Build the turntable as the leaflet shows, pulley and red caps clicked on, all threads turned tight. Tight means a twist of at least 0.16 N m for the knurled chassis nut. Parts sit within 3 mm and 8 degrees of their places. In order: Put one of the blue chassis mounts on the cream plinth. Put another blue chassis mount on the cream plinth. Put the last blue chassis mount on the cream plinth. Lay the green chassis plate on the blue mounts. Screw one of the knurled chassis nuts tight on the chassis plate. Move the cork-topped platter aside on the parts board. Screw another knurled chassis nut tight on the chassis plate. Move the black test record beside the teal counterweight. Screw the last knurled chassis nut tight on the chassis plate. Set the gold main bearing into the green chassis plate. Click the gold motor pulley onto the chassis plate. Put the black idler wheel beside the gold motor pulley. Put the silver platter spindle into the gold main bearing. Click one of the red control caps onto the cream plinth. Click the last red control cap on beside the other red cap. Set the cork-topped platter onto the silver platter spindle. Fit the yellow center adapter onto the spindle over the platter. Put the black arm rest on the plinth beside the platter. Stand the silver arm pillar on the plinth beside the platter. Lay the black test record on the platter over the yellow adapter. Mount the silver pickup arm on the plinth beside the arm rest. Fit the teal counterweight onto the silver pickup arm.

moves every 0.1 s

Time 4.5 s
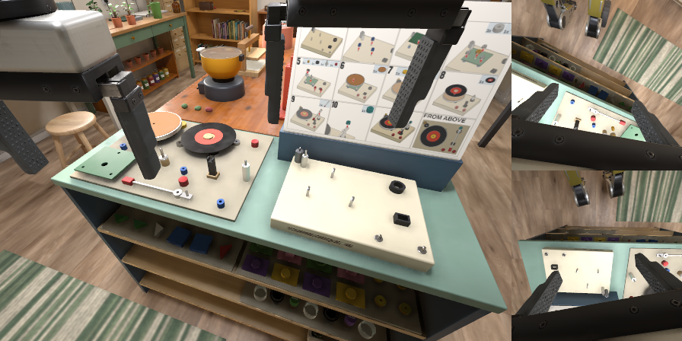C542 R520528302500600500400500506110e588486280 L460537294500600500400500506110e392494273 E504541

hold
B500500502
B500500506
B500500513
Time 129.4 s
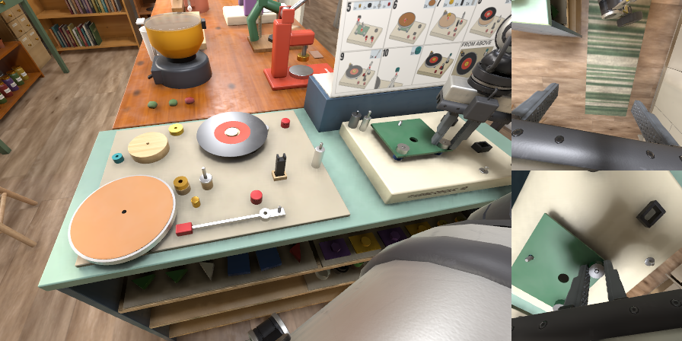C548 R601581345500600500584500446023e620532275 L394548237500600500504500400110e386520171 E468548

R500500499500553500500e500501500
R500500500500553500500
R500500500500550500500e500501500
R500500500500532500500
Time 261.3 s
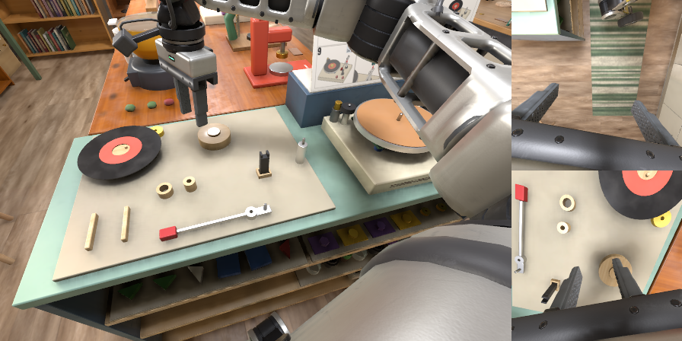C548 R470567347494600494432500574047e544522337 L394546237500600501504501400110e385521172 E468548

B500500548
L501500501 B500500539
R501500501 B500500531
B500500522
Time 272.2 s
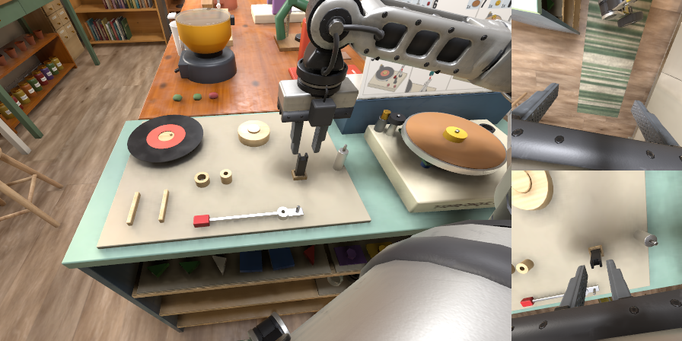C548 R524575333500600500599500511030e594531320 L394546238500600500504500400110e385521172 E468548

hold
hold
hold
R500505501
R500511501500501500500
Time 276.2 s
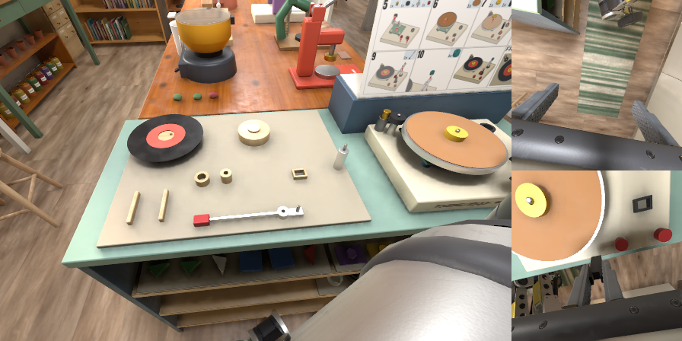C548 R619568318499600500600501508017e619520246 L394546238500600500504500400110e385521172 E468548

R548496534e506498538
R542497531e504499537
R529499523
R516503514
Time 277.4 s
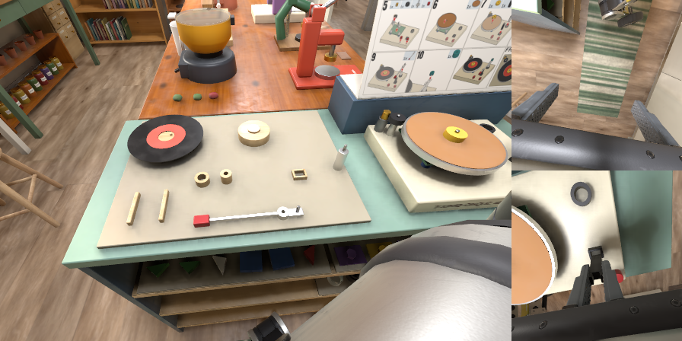C548 R638571335500600500600500508017e621520264 L394546238500600500504500400110e385521172 E468548

R500511505
R499508502
hold
hold
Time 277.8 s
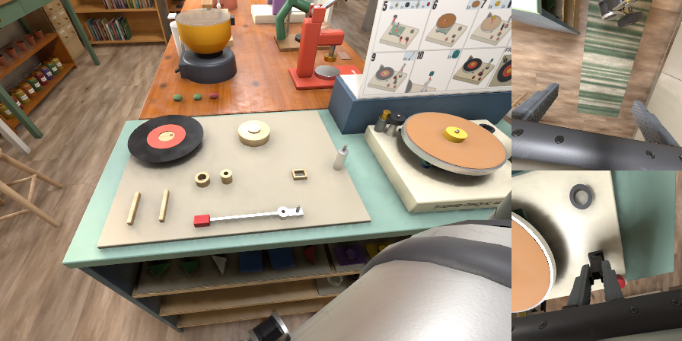C548 R638574336500600500600500508017e621521265 L394546238500600500504500400110e385521172 E468548

R500503500
hold
R500500500
R500502500
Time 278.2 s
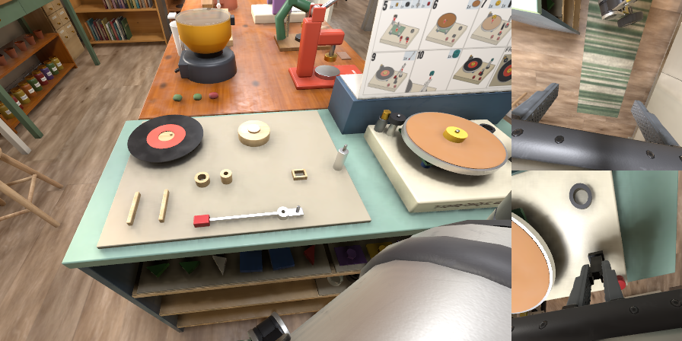C548 R638574336500600500600500508017e621521265 L394546238500600500504500400110e385521172 E468548

R500505500
R500506500
R500506500500500500510
R500503500500500500507
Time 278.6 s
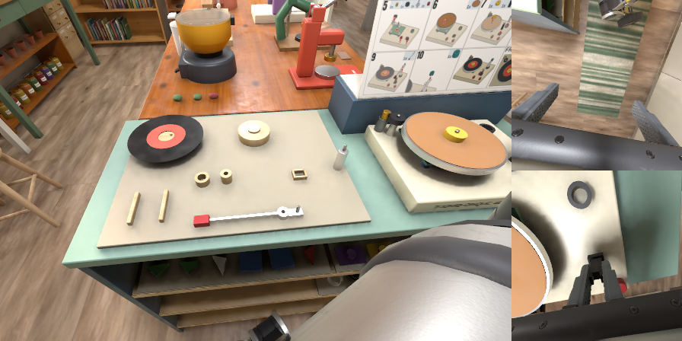C548 R638577336500600500600500508026e621521265 L394546238500600500504500400110e385521172 E468548

hold
hold
R500500500
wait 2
R500493500
R500484500
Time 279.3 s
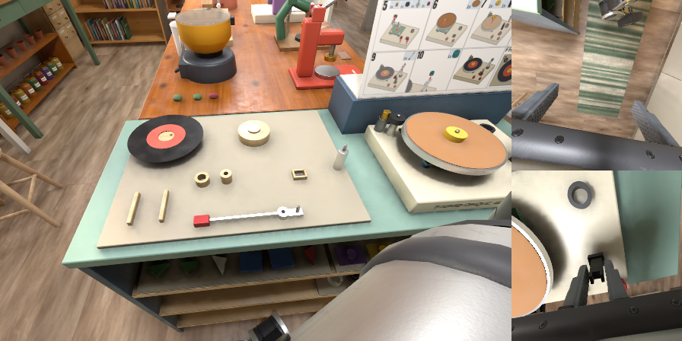C548 R638575336500600500600500508024e621521265 L394546238500600500504500400110e385521172 E468548

R500470498500501500500e500497501
R496462495500501500507
R477471487
R457486480499501500500
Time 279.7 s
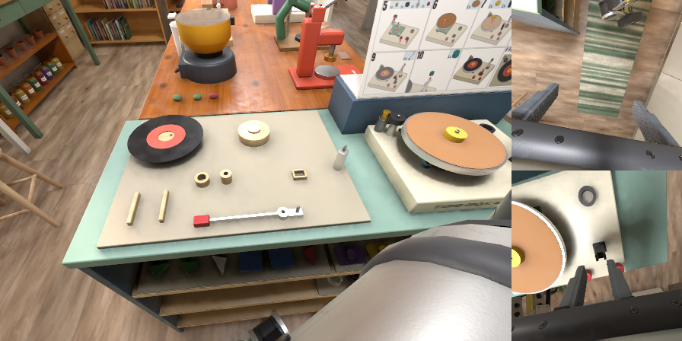C548 R633562333500600501600500507031e621518262 L394546238500600500504500400110e385521172 E468548

R448496478e499501475
R445501478500501500500e499504478
R445503480500503500500e499503483
R444503483500505501500
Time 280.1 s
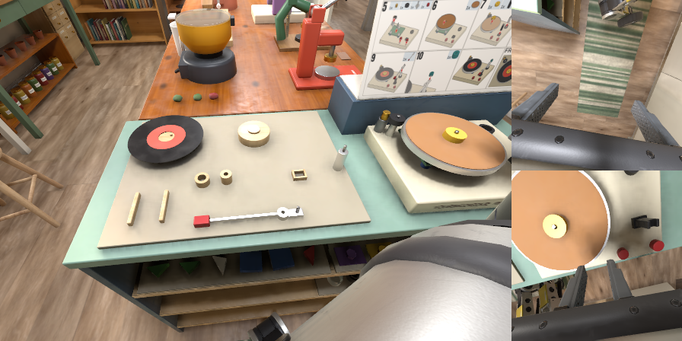C548 R610562324501600501600499504031e620519253 L394546238500600500504500400110e385521172 E468548

R442504488499507501500
R442505493499509501500
R441506498500512501500e502499524
R441507502500515501500e501501537
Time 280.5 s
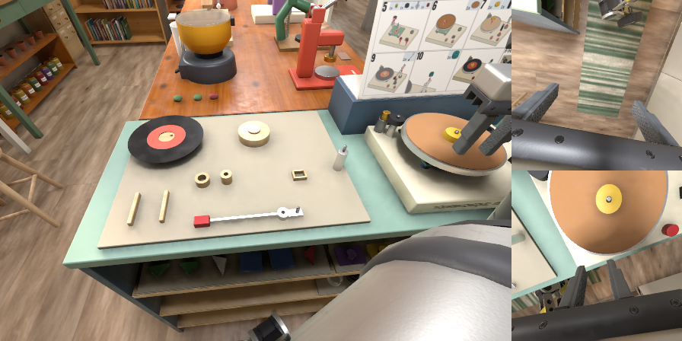C548 R585564320501600501600499491031e620518258 L394546238500600500504500400110e385521172 E468548

R442507507500517501500
R443508511500518501500
R444509515500517501500
R448510521500515501500
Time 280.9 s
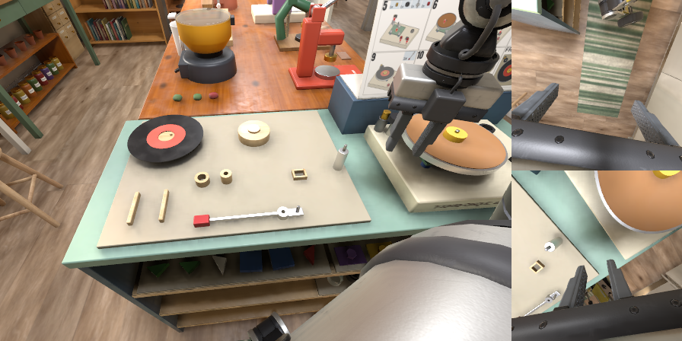C548 R560567325501600500594499466031e618519283 L394546238500600500504500400110e385521172 E468548

R459511529500510501500
R472512534
R484512526
R493511514
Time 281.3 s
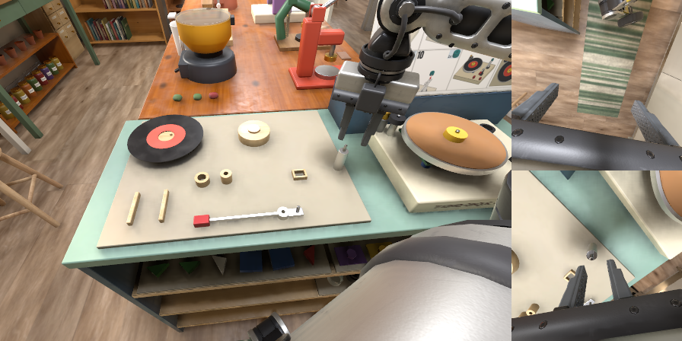C548 R547572337500600500590500457031e609525303 L394546238500600500504500400110e385521172 E468548

R499507506
hold
hold
hold
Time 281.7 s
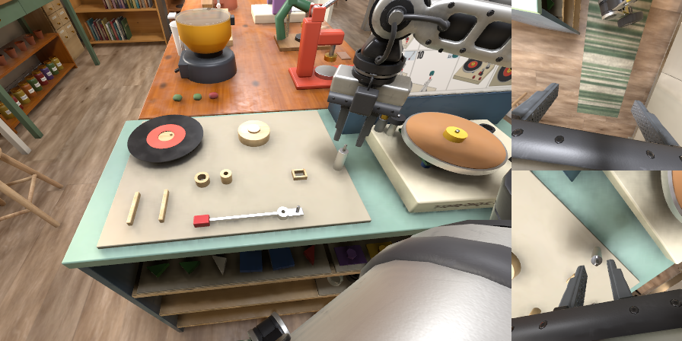C548 R546574339500600500591500458031e609526304 L394546238500600500504500400110e385521172 E468548

R500506500
R500513501
R500518501
R500520500
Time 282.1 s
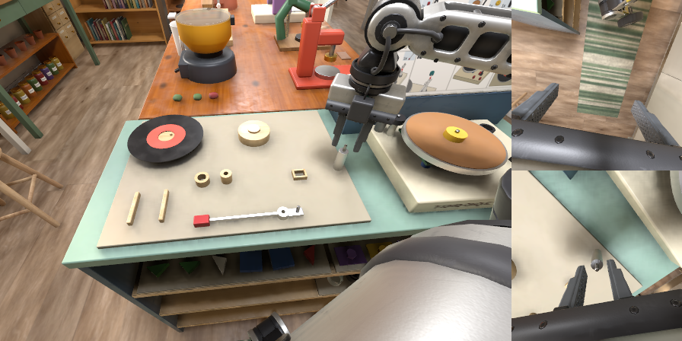C548 R546579339500600500591500458031e609526303 L394546238500600500504500400110e385521172 E468548

R500519500
R500515500
R500508500
hold
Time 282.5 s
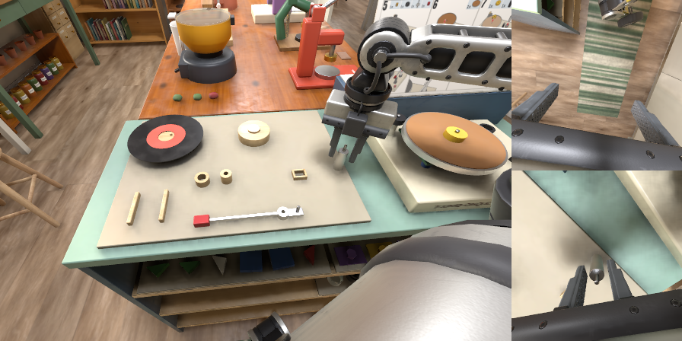C548 R546585339500600500591500458031e609526303 L394546238500600500504500400110e385521172 E468548

R500500500
R500500500500499500469
hold
hold
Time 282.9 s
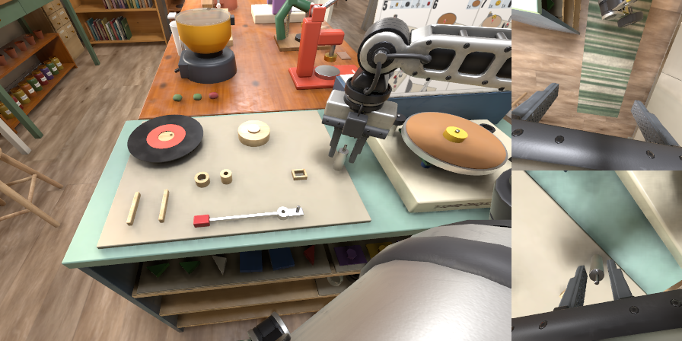C548 R546585339500600500591500458031e609526303 L394546238500600500504500400110e385521172 E468548

hold
hold
hold
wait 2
R501491501500501500500
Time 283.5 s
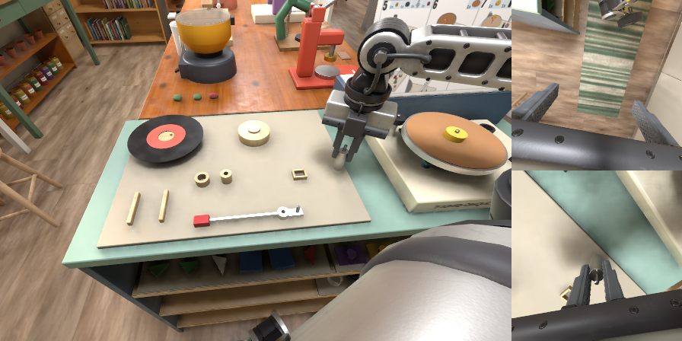C548 R546585339500600500591500458018e609526303 L394546238500600500504500400110e385521172 E468548

R504481502500503500500
R513468505500509500500
R524458509500515500500
R537460512499520500500
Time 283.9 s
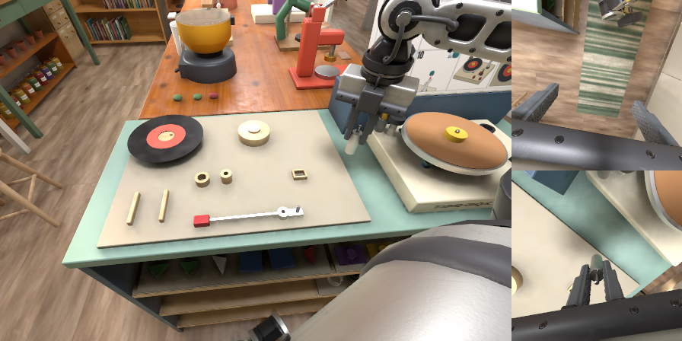C548 R552572341500600501585500447018e611524300 L394546238500600500504500400110e385521172 E468548

R548468514499522500500e511495479
R556479516500521500500e511495476
R559488516500520499500
R561494515500520499500
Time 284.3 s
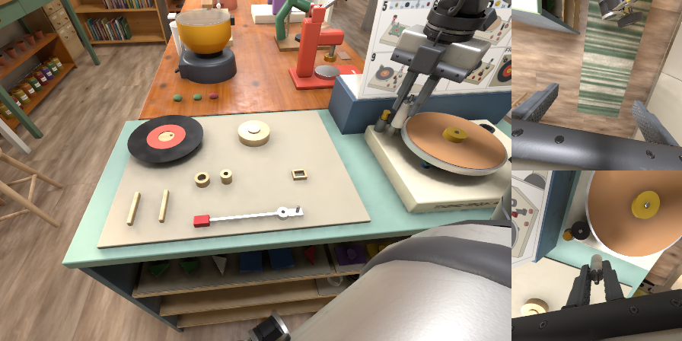C548 R575562348500600500563500422018e616521290 L394546238500600500504500400110e385521172 E468548

R561497516500520499500
R561499516500520499500
R561500516501519499500
R561501515501519499500e500502501
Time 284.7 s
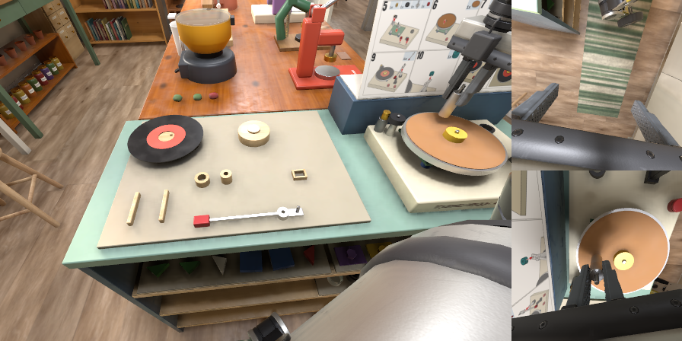C548 R602561355500600499537500407018e617518285 L394546238500600500504500400110e385521172 E468548

R561503514500519499500
R557510512500516499500
R551516509500513499500
R535518505501508499500
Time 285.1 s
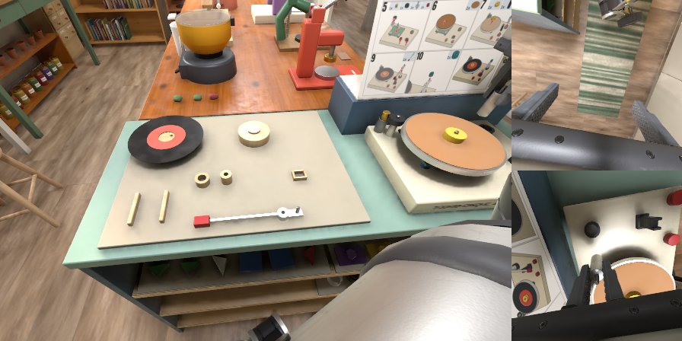C548 R627565359499600499512499401018e616520289 L394546238500600500504500400110e385521172 E468548

R518516502501504499500
R507509501
hold
hold
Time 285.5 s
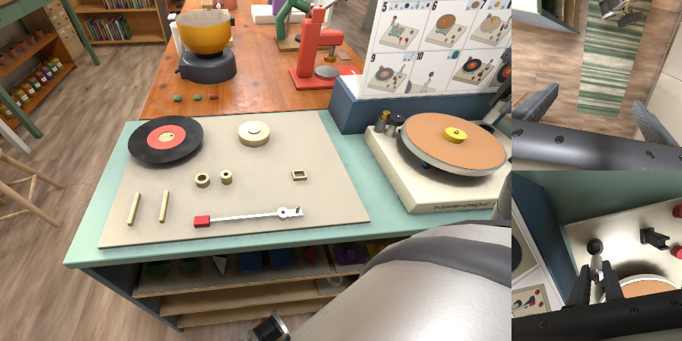C548 R632569360500600500509500400018e616520290 L394546238500600500504500400110e385521172 E468548

hold
R503503500
R507506501
R508509501
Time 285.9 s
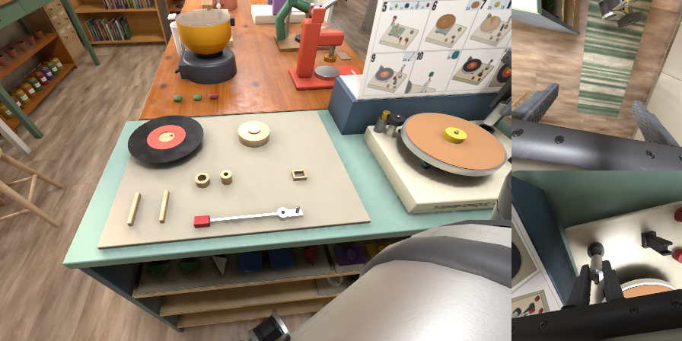C548 R634571360500600500509500400018e615521290 L394546238500600500504500400110e385521172 E468548

R508512501
R505511500
R501508500
hold
